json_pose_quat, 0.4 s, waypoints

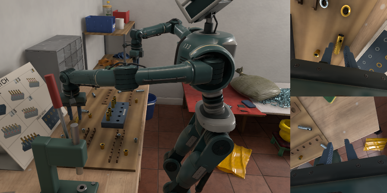R 373 -341 132, 0 0 -100, -26 -97 0, 32. L 609 140 43, 0 -10 -99, 99 13 -1, 29. Base. Camera 252 1066 598, 4 -90 -42, -100 -5 3
{"right": {"position": [0.373, -0.341, 0.132], "rotation": [0.001, -0.991, 0.132, -0.001], "gripper": 0.032}, "left": {"position": [0.609, 0.140, 0.043], "rotation": [0.034, 0.658, 0.752, -0.038], "gripper": 0.029}, "base": [0.000, 0.000, 0.000]}

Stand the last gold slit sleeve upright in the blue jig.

{"right": {"position": [0.373, -0.340, 0.132], "rotation": [0.000, -0.991, 0.132, -0.002]}, "left": {"position": [0.606, 0.150, 0.062], "rotation": [0.265, 0.618, 0.702, -0.233], "gripper": 0.032}}
